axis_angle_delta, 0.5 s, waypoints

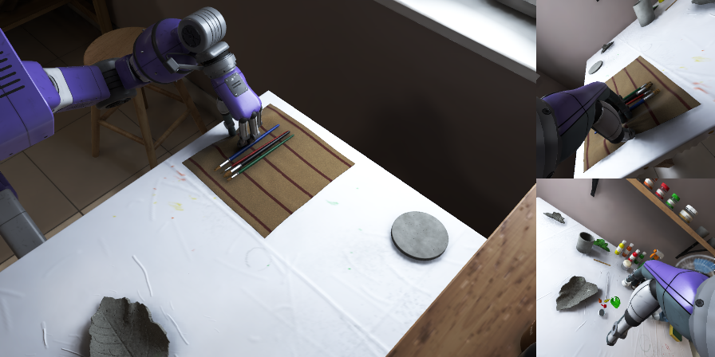R 418 33 1026, 0 0 -100, 100 0 0, 96, tips 15 -12 123, 21 106 124, 4 106 125, -13 107 122. L 269 542 765, 0 0 -100, -100 -8 0, 18, tips 14 -28 125, 24 -62 126, 6 -60 125, -10 -40 66. Base. Camera 874 122 1552, -48 39 -78, 63 77 0

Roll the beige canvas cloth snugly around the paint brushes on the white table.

right position: 0.0 0.1 0.0
left position: 0.4 0.1 -0.5; rotation: -0.45 -0.89 -0.10 0.2; gripper: 0.0; thumb: 0.1 -1.1 0.0; index: 0.0 1.0 0.0; middle: 0.0 0.9 0.0; ring: 0.0 0.0 -0.1
